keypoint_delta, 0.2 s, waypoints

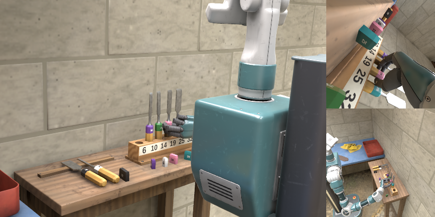R 44 402 1409, -76 0 64, -64 -2 -76, 23, tips 15 29 124, 23 66 125, 6 67 125, -10 42 56, -22 42 51. Base. Camera 502, 1 24 97, 100 -5 0

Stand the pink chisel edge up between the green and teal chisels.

R501500501500500502496500494t500501500i500500500m500500500r500500500l501500500 B500499500
